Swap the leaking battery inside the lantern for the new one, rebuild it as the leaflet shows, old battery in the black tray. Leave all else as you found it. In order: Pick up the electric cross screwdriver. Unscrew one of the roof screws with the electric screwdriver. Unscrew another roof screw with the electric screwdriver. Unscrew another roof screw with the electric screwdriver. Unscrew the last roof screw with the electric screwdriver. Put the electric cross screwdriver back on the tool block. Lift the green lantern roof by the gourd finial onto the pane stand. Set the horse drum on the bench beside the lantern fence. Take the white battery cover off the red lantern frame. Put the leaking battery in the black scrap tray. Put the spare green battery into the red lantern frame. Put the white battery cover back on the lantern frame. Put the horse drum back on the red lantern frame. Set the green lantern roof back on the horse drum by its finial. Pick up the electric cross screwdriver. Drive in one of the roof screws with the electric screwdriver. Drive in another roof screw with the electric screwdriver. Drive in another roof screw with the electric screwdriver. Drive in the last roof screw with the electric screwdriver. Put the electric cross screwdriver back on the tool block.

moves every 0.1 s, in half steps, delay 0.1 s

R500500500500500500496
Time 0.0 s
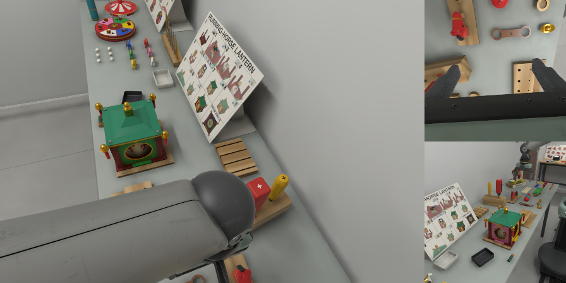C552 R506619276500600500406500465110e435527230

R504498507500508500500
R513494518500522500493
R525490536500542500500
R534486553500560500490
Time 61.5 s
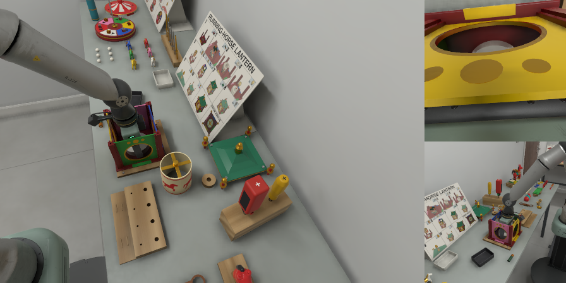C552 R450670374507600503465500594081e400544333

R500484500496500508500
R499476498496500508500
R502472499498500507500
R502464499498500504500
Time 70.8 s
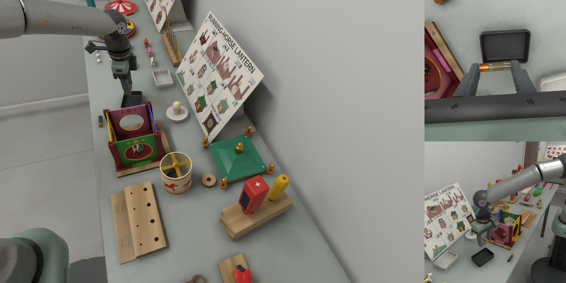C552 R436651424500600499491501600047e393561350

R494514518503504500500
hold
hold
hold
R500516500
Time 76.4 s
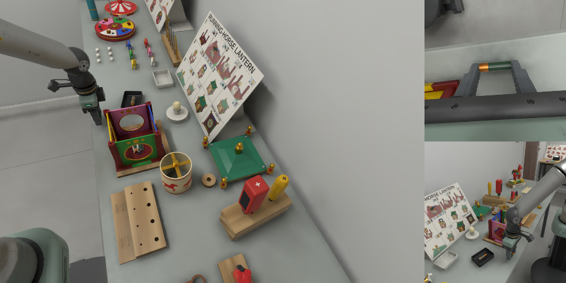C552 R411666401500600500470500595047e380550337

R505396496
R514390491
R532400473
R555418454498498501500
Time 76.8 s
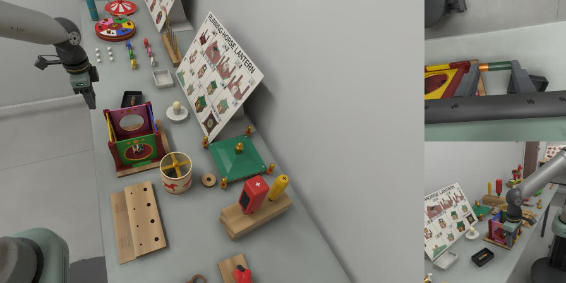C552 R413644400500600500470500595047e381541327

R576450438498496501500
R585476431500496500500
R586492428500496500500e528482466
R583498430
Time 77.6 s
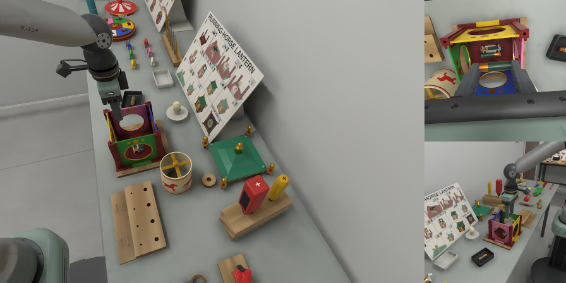C552 R443631374500600500466500594047e394531310

R508512494
hold
hold
R508518504
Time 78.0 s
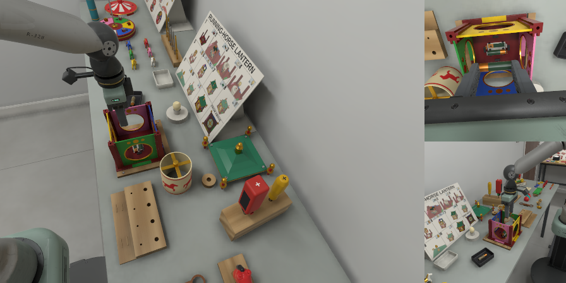C552 R446633372500600500465500594047e395532311

R515540508
R512566508
R504584502
R500592500
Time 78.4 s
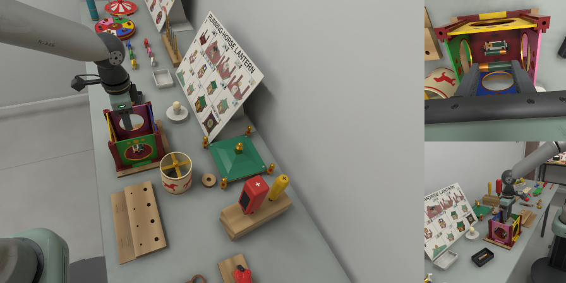C552 R448642374500600499465501594047e396535318

R500588500
R500570500
R500548500
R499528498
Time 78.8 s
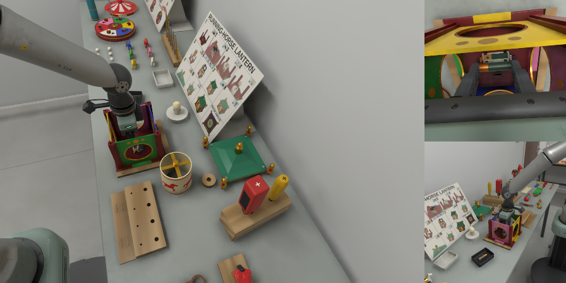C552 R448660374500600499465501594047e398541329

R500516500
R498508501
R500506503
R498506501
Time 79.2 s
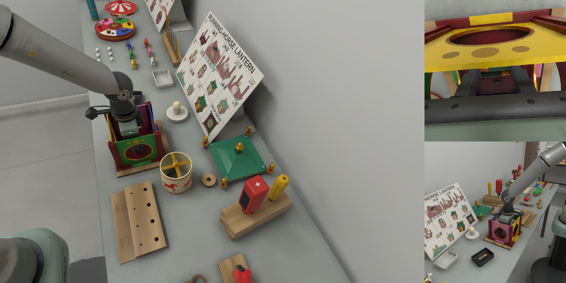C552 R448665374500600500465500594047e399543331

R500506500
R500506500
R502506499
hold
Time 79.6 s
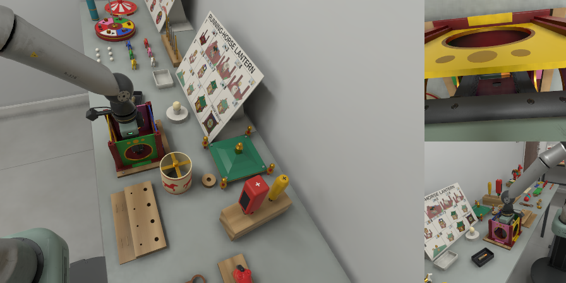C552 R448666374500600500465500594047e399544332

R500502500
hold
R500500500
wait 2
R500500500500500500511
hold
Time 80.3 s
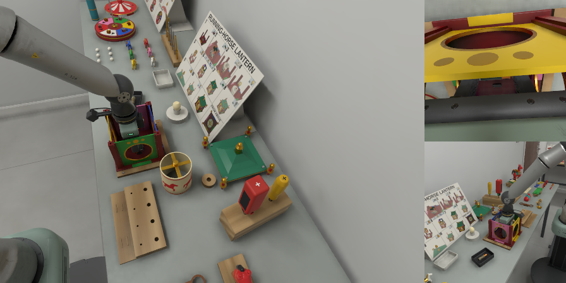C552 R448667374500600500465500594047e399544332

hold
hold
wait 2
R500486500
R500468500
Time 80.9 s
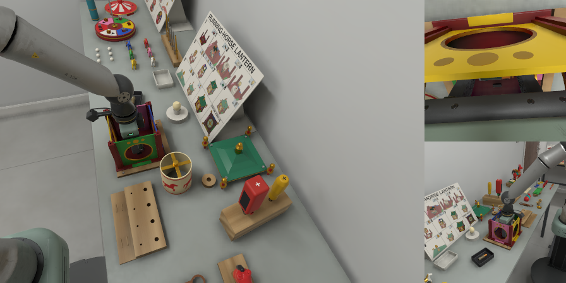C552 R448667374500600500465500594058e399544332

R500452500
R500446500
R500452500
R500466500
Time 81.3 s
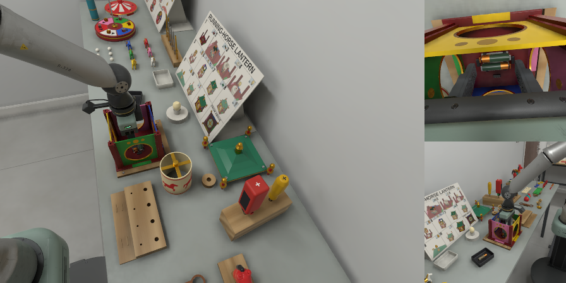C552 R448657374500600500465500594058e398540327

R500484500
hold
R500500500
hold
hold
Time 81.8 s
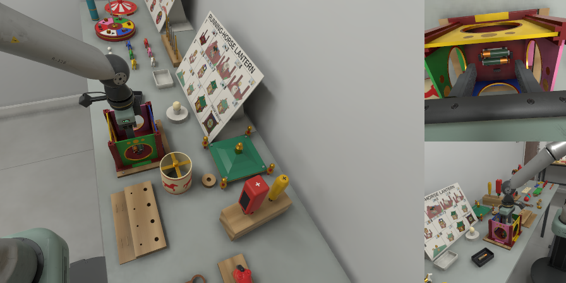C552 R448653374500600500465500594058e397538324

R500482500
R500460500
R500434500
R501416502
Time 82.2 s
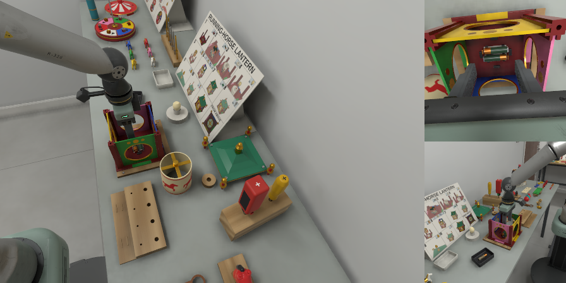C552 R448647374500600500465500594058e396537321

R504408505
R509418511500500500507
R523450530
R541486552498500501508
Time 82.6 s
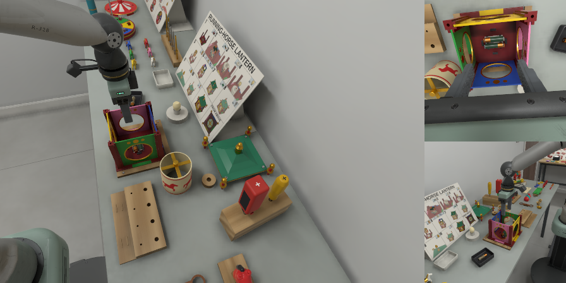C552 R449628376500600500465500594065e396532312

R552520568
R556538573500500500509
R560548577
R564552582502500499509
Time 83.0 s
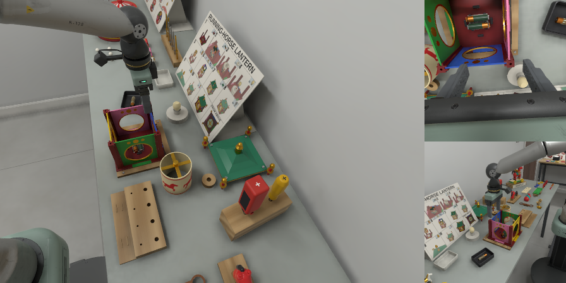C552 R461633390500600499465501594083e400541328

R564554582e546578582
R561552579503500500505e551582572
R552544568
R542538553
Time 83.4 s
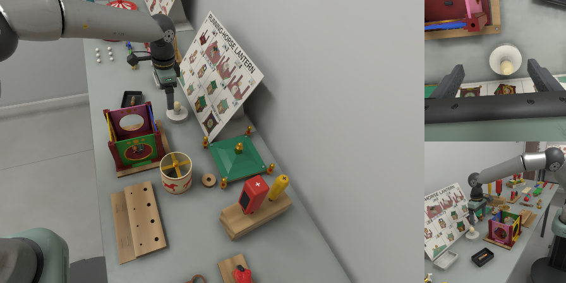C552 R474644408499600499465500594097e411558346

R527534535
R515532518
R505518506
R501506502
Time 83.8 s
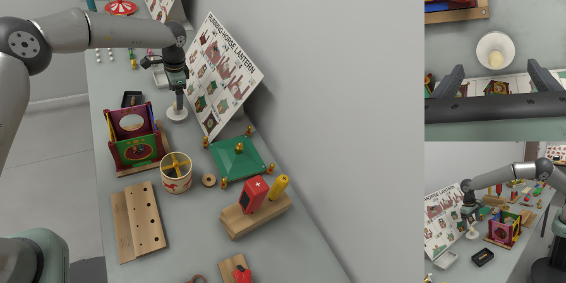C552 R480651414500600500465500594097e418568352

hold
hold
R500520500
R503544500
R503570500
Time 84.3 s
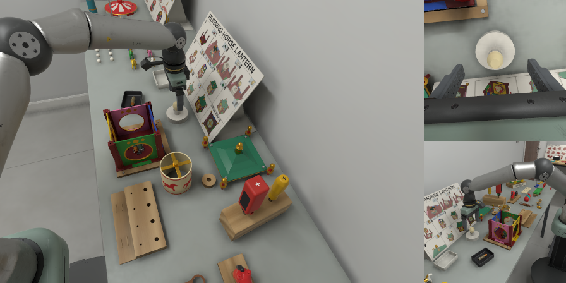C552 R479652414500600500465500594097e418569352

R500580500
R500570500
R500548500
R500524500
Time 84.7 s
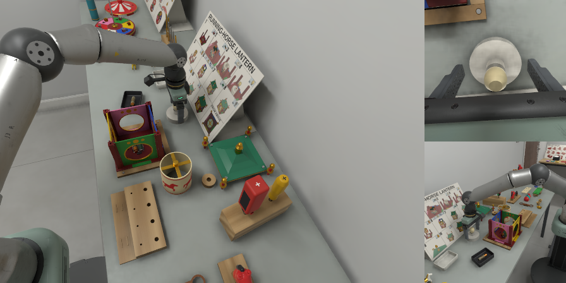C552 R480668414500600500465500594097e420575356

hold
R500500500
R500500500500500500460
R500500500500500500460
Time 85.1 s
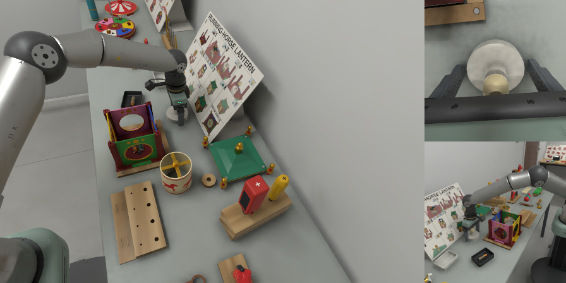C552 R480671414500600500465500594097e420576356

R500500500500500500460
R500500500500500500490
R500500500500500500490
R500500500500500500490
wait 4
R500480500
R500456500
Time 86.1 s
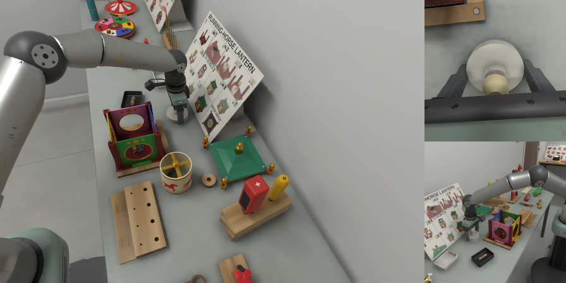C552 R480671414500600500465500594081e420576356

R500428500
R499406498
R495390494
R487388485e480452473
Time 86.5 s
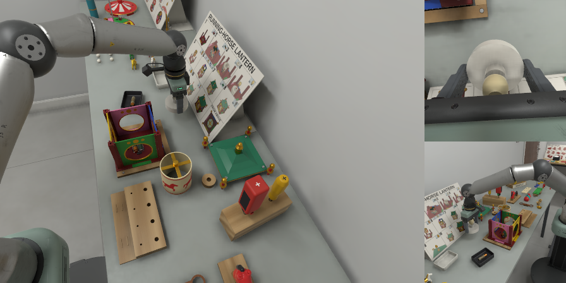C552 R480653414500600501465499594081e419570353

R469402463
R450424440
R437454419
R430482410
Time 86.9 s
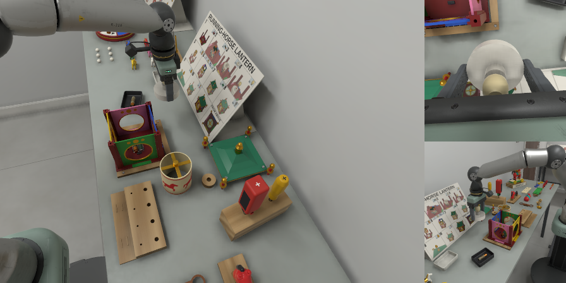C552 R472634404500600501465499594081e411555344

R424498407
R424504407
R429506413
R438506424
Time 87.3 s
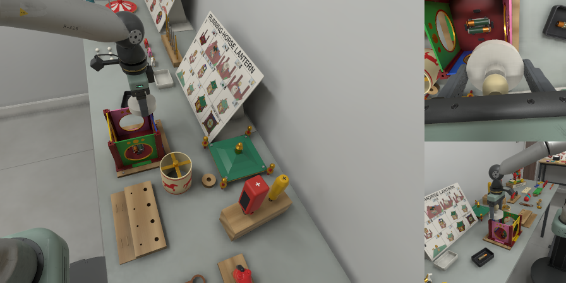C552 R455633384500600501465499594081e399539326

R454504442
R469502463
R486502483
hold
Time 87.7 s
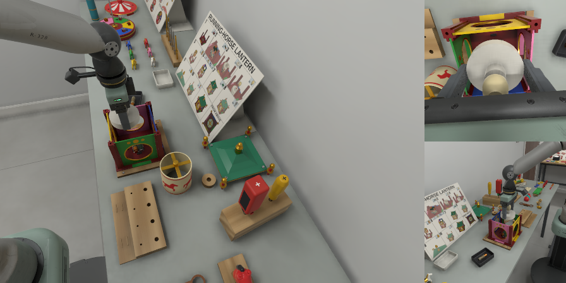C552 R446634373500600501465499594081e396532312

R500500500
hold
hold
R505518503
R512538505
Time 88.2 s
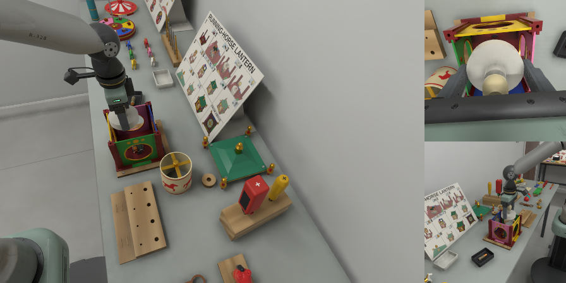C552 R446634373500600500465500594081e395532312

R516560507
R518576506
R512586505
R504588502
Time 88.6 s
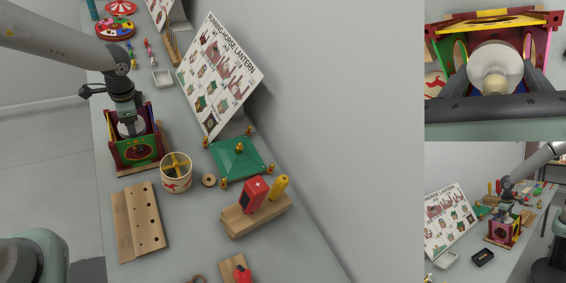C552 R450649374500600500465500594081e397537321

R500578500e507530549
R500562500
R500544500
R500532500
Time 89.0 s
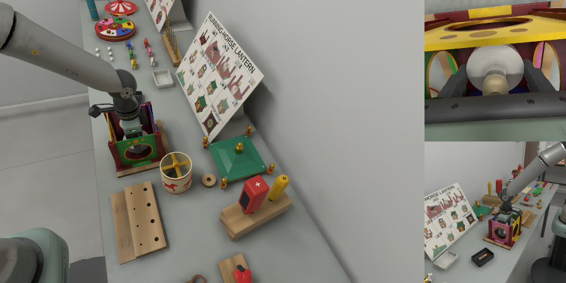C552 R450665374500600500465500594081e399543332

R500524500
R500520500
R500516500
hold
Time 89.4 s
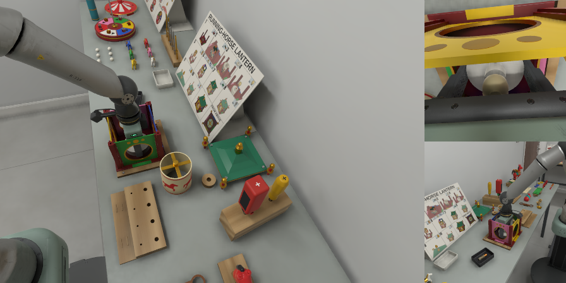C552 R450668374500600500465500594081e401545334

hold
R500508500
R500502500500500500510
R500502500500500500507
R500500500
hold
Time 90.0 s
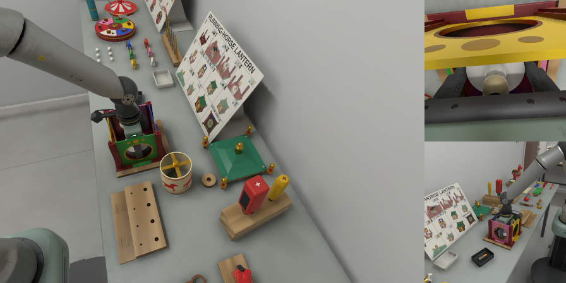C552 R450669374500600500465500594088e401545334

hold
hold
R500478500
R500452500
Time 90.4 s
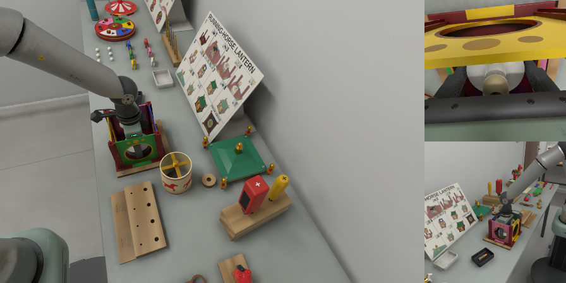C552 R450668374500600500465500594088e401545334

R500422500
R501400502
R500384500
R503378497499500498495
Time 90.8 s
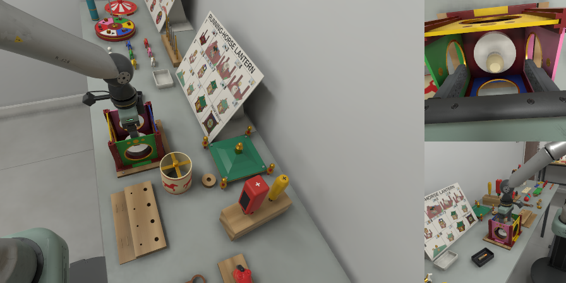C552 R450649374500600501465499594088e398538325

R514380488
R531392474498500501483
R560434450
R583478430498500501485
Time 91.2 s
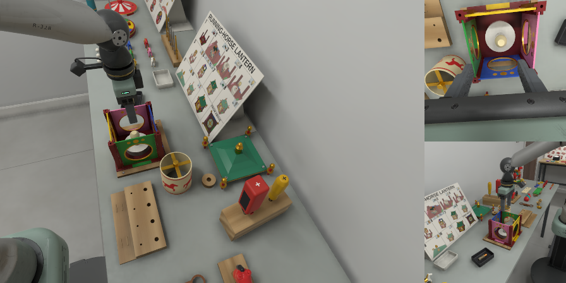C552 R455624370500600501465499594067e397531310

R593514421
R592532423500500500487
R586538428
R576534436499500498495
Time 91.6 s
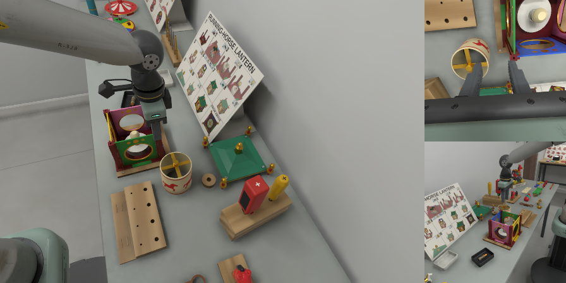C552 R475628353499600500465500594039e404531309

R557524449
R537516466
R518508485
hold
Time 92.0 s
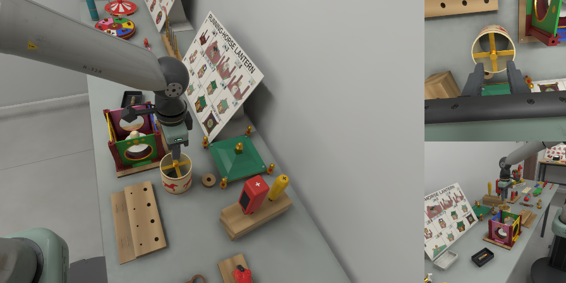C552 R486633344500600500465500594034e411533312

hold
R500500500
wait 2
R500516500
R499532498e503510519
